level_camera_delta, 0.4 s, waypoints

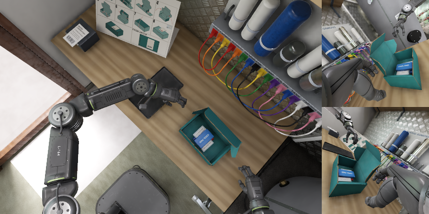R 325 896 -83, -12 91 39, 4 -39 92, 44, tips 13 11 104, 20 68 106, 5 68 105, -8 33 56, -18 33 50. L 69 896 212, 36 91 -18, -92 38 9, 44, tips 13 -10 105, 20 -67 105, 5 -67 105, -8 -33 55, -18 -32 50. Base. Camera 1059, 0 98 22, 100 0 0

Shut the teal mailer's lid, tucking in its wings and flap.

R522493527515521530500t500500500i500500500m500500500r500500500l500500500 L530492518468479489499t500499500i500500500m500500500l500499500
